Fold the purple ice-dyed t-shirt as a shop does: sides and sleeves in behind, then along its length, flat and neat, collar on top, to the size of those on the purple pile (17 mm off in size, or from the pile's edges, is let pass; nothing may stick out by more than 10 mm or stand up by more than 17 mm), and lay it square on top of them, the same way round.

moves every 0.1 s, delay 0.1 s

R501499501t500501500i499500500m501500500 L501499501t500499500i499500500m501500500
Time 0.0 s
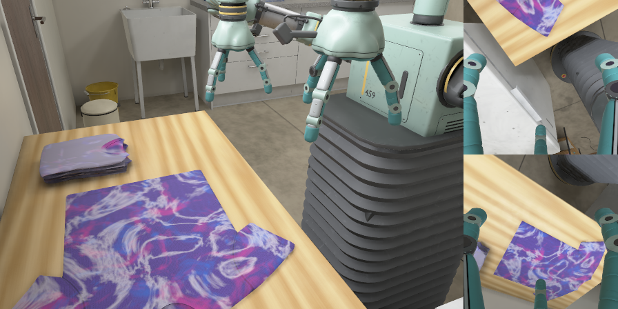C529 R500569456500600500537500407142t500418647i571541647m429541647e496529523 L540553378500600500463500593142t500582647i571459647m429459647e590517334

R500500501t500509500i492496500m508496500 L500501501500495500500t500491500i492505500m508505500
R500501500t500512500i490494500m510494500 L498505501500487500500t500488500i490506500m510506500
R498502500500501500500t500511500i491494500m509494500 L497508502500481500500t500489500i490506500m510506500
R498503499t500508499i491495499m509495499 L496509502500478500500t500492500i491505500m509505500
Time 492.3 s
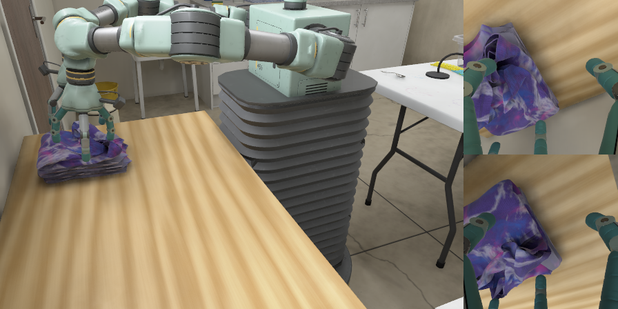C529 R390600487488599496561511578126t500429647i561535647m439536647e432536551 L410600446489599495537500407125t500571646i561465647m439465647e483533424

R497496498503500493500 L497497500503500493500
R497497498503500494500 L497497500502500494500
R498497498502500495500 L498497500502500495500
R500498499501500497500 L499498500501500497500
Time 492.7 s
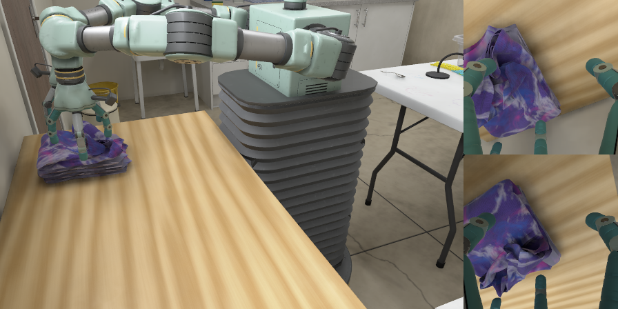C529 R389599486497600499562502579126t500429647i561535647m439536647e435538542 L409599446497600499537500407125t500571646i561465647m439465647e480535430

hold
hold
hold
hold
hold
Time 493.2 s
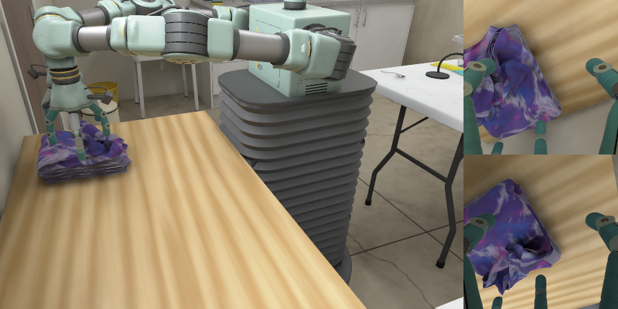C529 R388599486500600500562500579126t500429647i561535647m439536647e436538539 L408599446500600500537500407125t500571646i561465647m439465647e478535433

hold
R503499503 L503499501
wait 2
L502498500
hold
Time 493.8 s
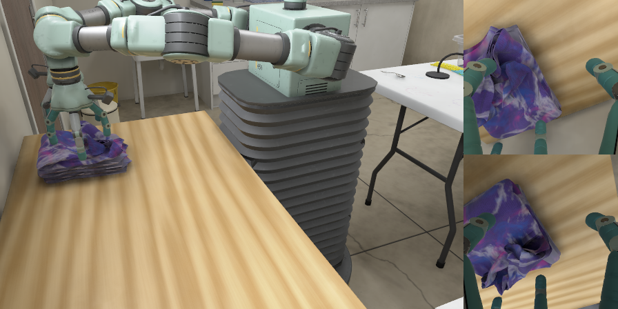C529 R388599486500600500562500579126t500429647i561535647m439536647e436538540 L408599446500600500537500407125t500571646i561465647m439465647e478535433

hold
R504499501500500499500 L504499501500500499500
R506499502 L505500502
R508500503500501498500 L506500503500500498500
R508500504 L507501502501500498500
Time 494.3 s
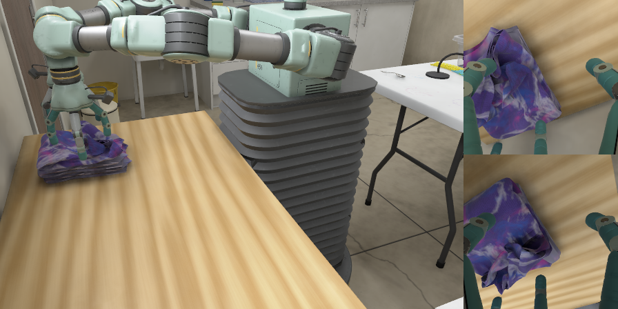C529 R389599486500600500562499579126t500429647i561535647m439536647e436538539 L409599446501600500537500407125t500571646i561465647m439465647e478535433

R508501504 L507501502
R508501504501500499500 L508502502501500498500
R508501504501500498500 L507502503
R509501504 L508502503500500498500
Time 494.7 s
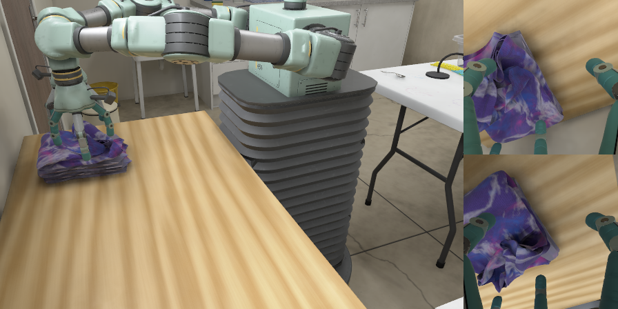C529 R391600487502600501562498578126t500429647i561535647m439536647e435538542 L411600446503600501537500407125t500571646i561465647m439465647e479535432

R509502504501500498500 L507503502
R508503504 L507503502501500498500
R507503504501500498500 L506503502501500498500
R507504504 L506503502502500497500
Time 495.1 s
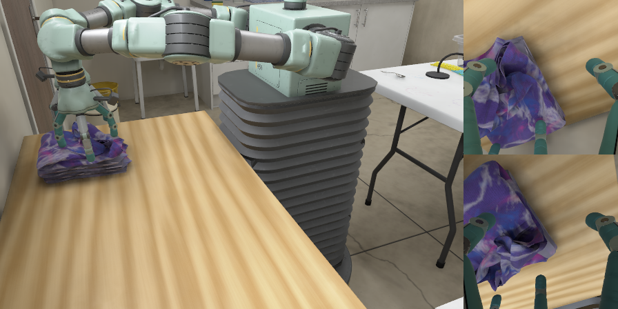C529 R394601488504600502562496578126t500429647i561535647m439536647e434538543 L413601447505600501537500407125t500571646i561465647m439465647e479536431

R507504503501500497500 L506504502501500497500
R507504503 L506504502501500497500
R507504503501500497500 L506504503501500497500
R508504503501500498500 L506504502502500496500
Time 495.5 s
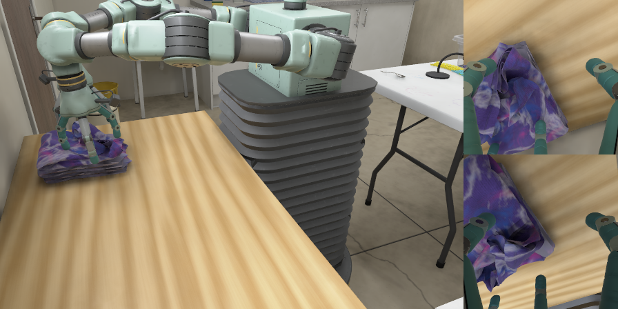C529 R395603489507600503562493578126t500429647i561535647m439536647e434539544 L414603448508600503537500407125t500571646i561465647m439465647e479537432

R508505504501500497500 L507503503502500496500
R508504504501500497500 L507502503501500496500
R508503504501500497500 L508501503501500497500
R509501504501500497500 L508500503501500497500
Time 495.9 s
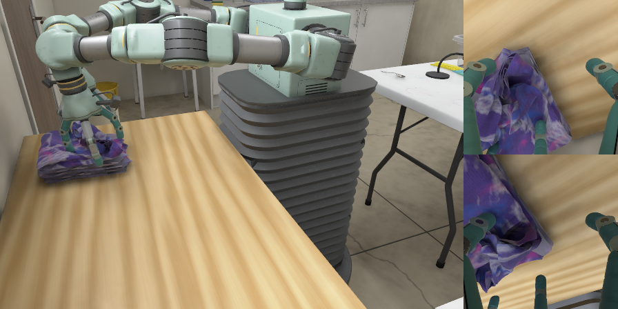C529 R398605490510599504562490578126t500429647i561535647m439536647e434540545 L416604448513599505537500407125t500571646i561465647m439465647e478538433

R509500504501500496500 L509499502502500497500
R510499504502500496500 L510498503502500496500
R509498504502500496500 L510497503501500496500
R510497505502500496500 L510496503501500497500
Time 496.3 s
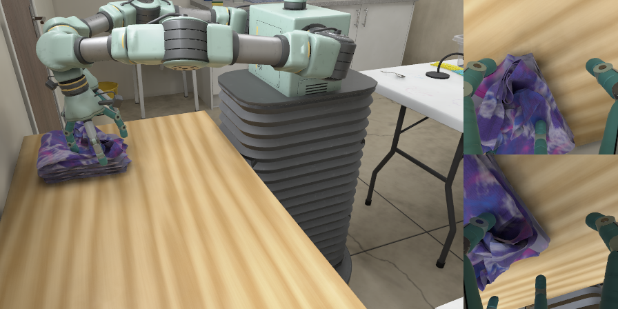C529 R400605491515599506561486578126t500429647i561535647m439536647e433540545 L418605449517598507537500407125t500571646i561465647m439465647e478538432

R510496505501500497500 L510495503501500498500
R510495505501500497500 L510495503501500498500
R510495504 L509496503
R509495504501500498500 L509496503500500498500
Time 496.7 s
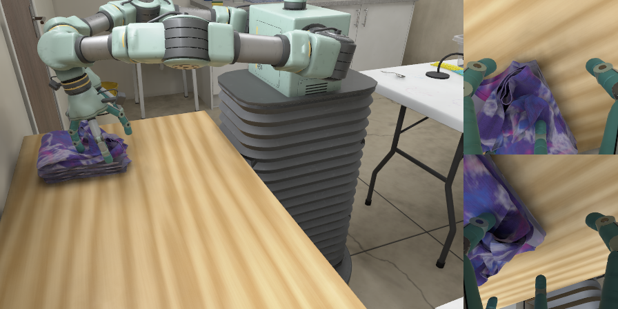C529 R403604492519598507561483578126t500429647i561535647m439536647e433539546 L421604450520598508537500407125t500571646i561465647m439465647e479537431

R509495505501500498500 L509496502
R509494504501500497500 L509495503501500498500
R509495504 L509496503
R509496504 L509497503
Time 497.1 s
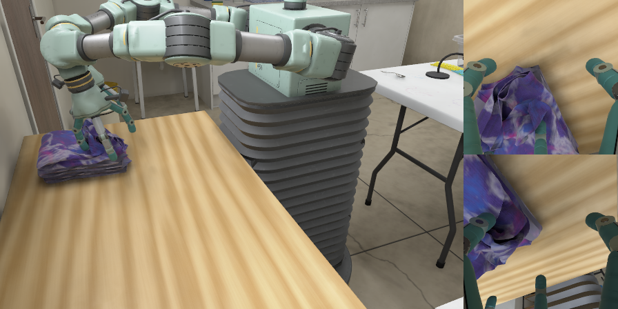C529 R406603494521597509560480577126t500429647i561535647m439536647e433538547 L424602451522597509537500407125t500571646i561465647m439465647e480536430

R508497504500500499500 L509497502
R509497504 L508497502
R509497504501500499500 L508497503500500499500
R509497504 L508498503
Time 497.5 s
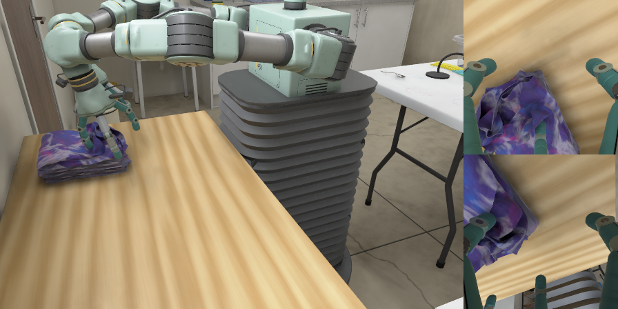C529 R408602495523597509560479577126t500429647i561535647m439536647e433537549 L426602452523597509537500407125t500571646i561465647m439465647e481535428

R508498504 L508498503
R508499504500500499500 L508498502
R507499503 L507498502
R507498503 L507499502
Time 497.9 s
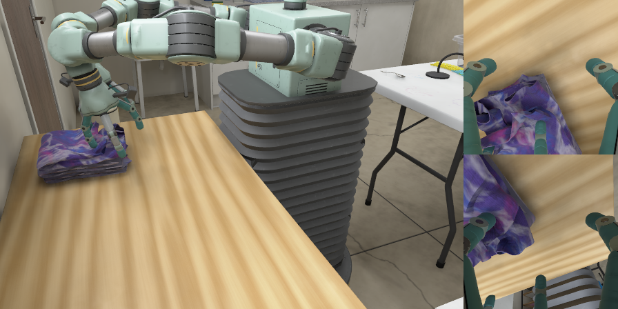C529 R411602496524597510559478577126t500429647i561535647m439536647e432536552 L429601453524597509537500407125t500571646i561465647m439465647e482535427

hold
hold
R502499501
hold
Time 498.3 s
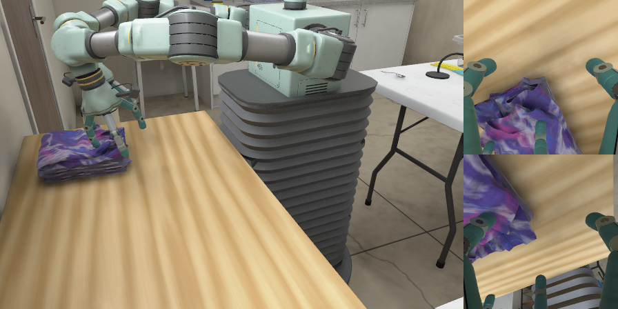C529 R412601497524597510559477577126t500429647i561535647m439536647e432536553 L430601453524597509537500407125t500571646i561465647m439465647e483534425

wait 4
R501499500
hold
hold
hold
R502500500 L502500501501500500500
R502501501 L502501501
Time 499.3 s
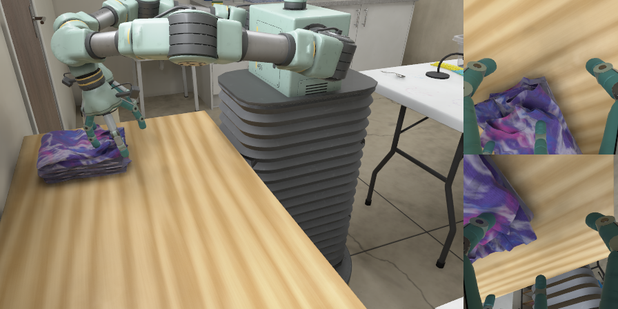C529 R412602497524597510559477577126t500429647i561535647m439536647e432536553 L430601453524597509537500407125t500571646i561465647m439465647e483534425

R502503501500500501500 L502503501
R501503501 L501503500
R502503501 L501504500
R502503501499500501500 L501504500499500501500
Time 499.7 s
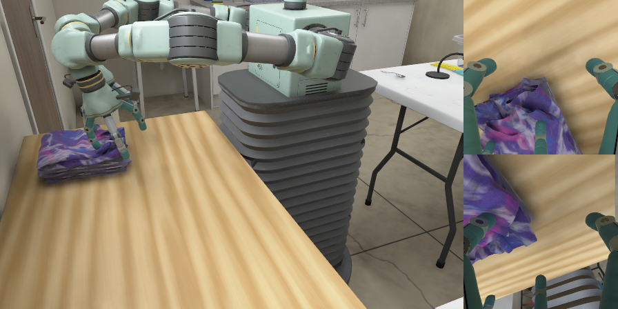C529 R412603497524597510559478577126t500429647i561535647m439536647e432537553 L430603453524597510537501407125t500571646i561465647m439465647e483535425

R502504501 L502504501
R502504501 L503504501
R503504501500500501500 L503504501
R503503502 L503505500500500501500
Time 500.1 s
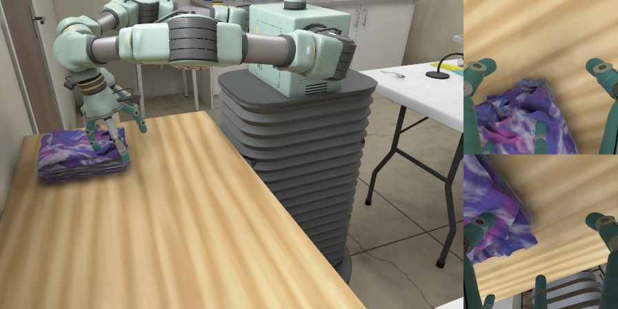C529 R413605497523597509559479578126t500429647i561535647m439536647e432538554 L430605453523597509537500407125t500571646i561465647m439465647e483536425

R503504502 L504504500
R504503502499500501500 L505504500500500501500
R504503502 L505504501500500501500
R505502503 L505504501499500501500
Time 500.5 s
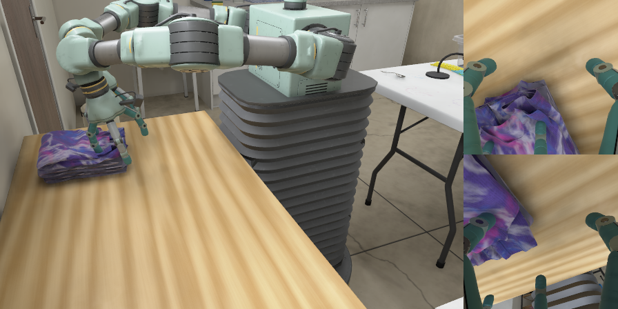C529 R413606497522597509560480578126t500429647i561535647m439536647e431539555 L431607453522597509537500407126t500571646i561465647m438464647e483537423

R505502503500500501500 L506503501m501501500
R505502503 L507503500m502501500
R505501503 L507503500m503502500
R505501504 L508503500m505502501
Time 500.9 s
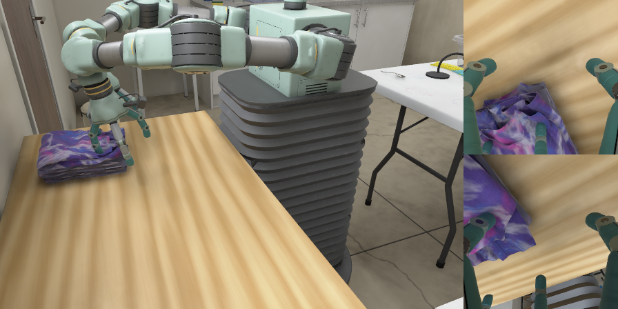C529 R414607498521597508560481578126t500429647i561535647m439536647e431539557 L432607453521597509537500407128t500571646i561465647m435463646e484537421

R505500504 L508502500m506503501
R505500504 L509502500m507504502
R506499503 L509501500m508504502
R505499503 L509502500m509505503
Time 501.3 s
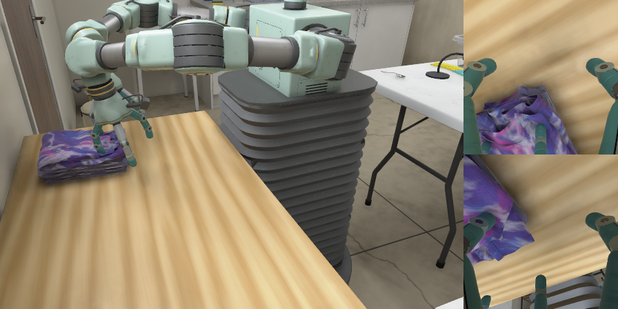C529 R416608499521597508560481578126t500429647i561535647m439536647e430540559 L434608453520598509537501407128t500571646i561465647m434462645e485537419

R505499503t500501500 L508502500
R505499503 L508502500m510506503
R505499503 L508502500
R505499503 L508502500m511507503
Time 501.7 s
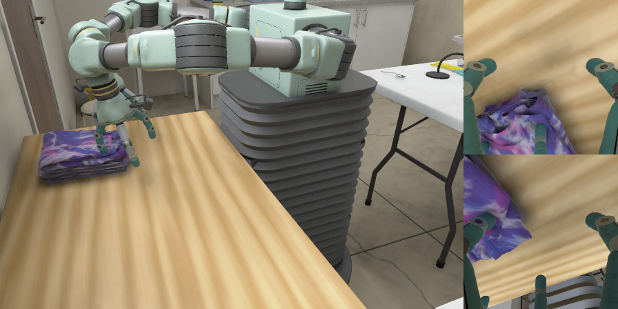C529 R417608500521597508560481578126t500429647i561535647m439536647e430539560 L436608453520598509537501407128t500571646i561465647m435462645e487537418

R504499503 L508502500500500498500m512507503
R504499502 L507502499
Lm512508503
hold
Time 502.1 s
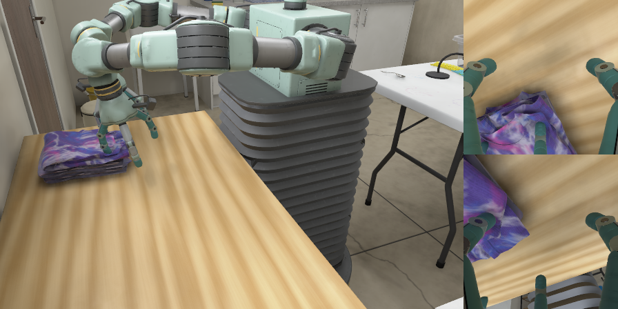C529 R418608501521598508560481578126t500429647i561535647m439536647e430539562 L437608453519598509537501407126t500571646i561465647m438463646e488537416

L504502500
Lm510508503
hold
hold
hold
Lm509507502
hold
Lm508507502
hold
hold
hold
Lm507507502
hold
hold
hold
Lm507507501
hold
hold
hold
Lm506506502
hold
hold
hold
Lm506506502
hold
hold
hold
hold
hold
hold
hold
hold
hold
Lm505506501
hold
hold
hold
hold
hold
Lm505505502
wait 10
Rt500501501
hold
hold
R501495501 L503498500
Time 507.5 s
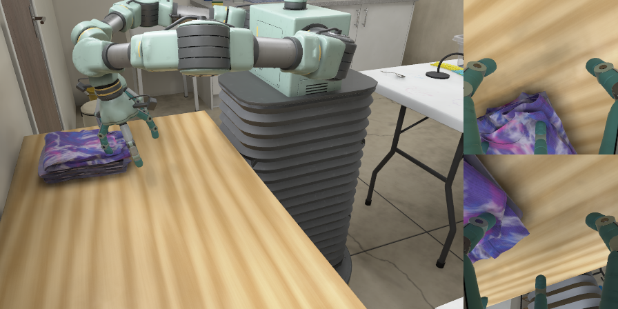C529 R418608501521597508560481578126t500429647i561535647m439536647e430539562 L437608453519598509537501407125t500571646i561465647m439465647e488537416

R501491501 L503494500
R501487501 L503490500
R502486500t500500499 L502488500
R502486500 L502486500m502502501
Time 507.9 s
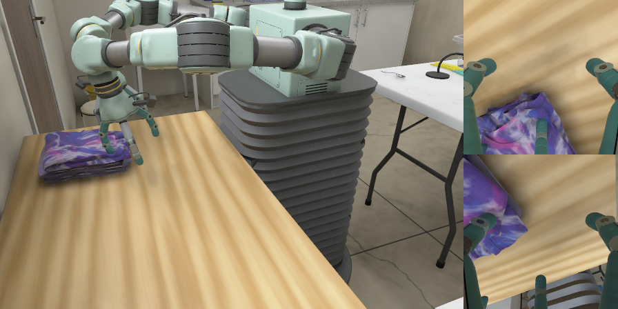C529 R418605501521597508560480578125t500430647i561535647m439536647e430538562 L438606453521597509537501407122t500571646i561465647m442468648e488536416

R502487500t500499499 L501487501m501500500
R501491501 L501490501m497497499
L501495501m496496498
hold
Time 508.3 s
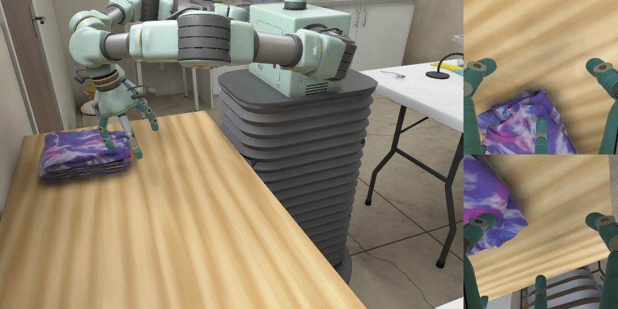C529 R418602501521597508560481578126t500429646i561535647m439536647e431535562 L438602453521597509537500407122t500571646i561465647m442468648e488534417

hold
R502497500499500503500t500505500i497498500m503498500 L501497501499500503500t500494500i497501500m503501500
R502494499498500506500t500512500i490494500m510494500 L501494502498500506500t500486500i490505500m511506500
R503492498496500509500t500512500m510494500 L501491504496500509500m511506500
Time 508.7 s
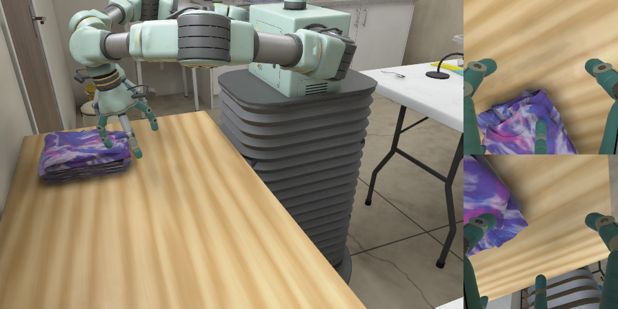C529 R418601501519598508560482578122t500432646i560534647m440535647e431535562 L438602453520598508537500407120t500568646i559466647m441466647e488533417

R503491498495500510500i490495500m510494500 L501490505496500511500i491506500m510506500e506490496
R503492498495500511500t500504500i490495500m510494500 L500491505495500512500t500496500i491506500m511506500
R503492498495500512500t500503500i490494500m510494500 L500491505495500513500t500497500i491506500m511506500
R503492497495500513500t500505500i490494500m510494500 L500491505495500513500t500495500i490506500m505502500
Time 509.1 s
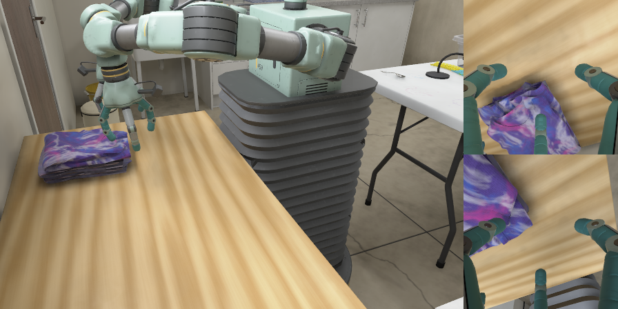C529 R419599500507600503562494578095t500442646i547527647m453527647e431533566 L437599454507600503537500407093t500557646i547473647m454474647e491530415

R503492497495500514500t500507500i496498500m504498500 L500492505495500514500t500493500i496502500m504502500
R503494497494500514500t500509500i496498500m504498500 L500493505495500514500t500492500i496502500m503502500
R502496497494500514500t500509500m502499500 L500495505494500515500t500502500m502501500
R502498497494500514500t500503500i490494499m510494499 L500497505494500514500t500496500i488507498m511507499
